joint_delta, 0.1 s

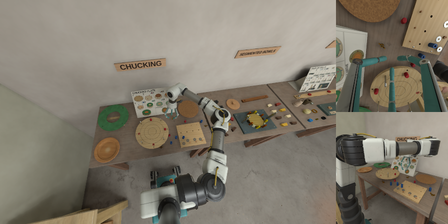R joints 94 35 -90 75 -83 94 56, 588 -134 105, -12 4 -99, -95 27 13, 37, tips 0 -25 200, 21 12 200, -21 12 200. Torso joints 329. Base. Head -10 58. Camera 92 -18 1005, 52 -9 -85, -17 -98 0

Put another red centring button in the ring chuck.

R488609496582456472350500t500500500i500500500m500500500 B500500500 E500500
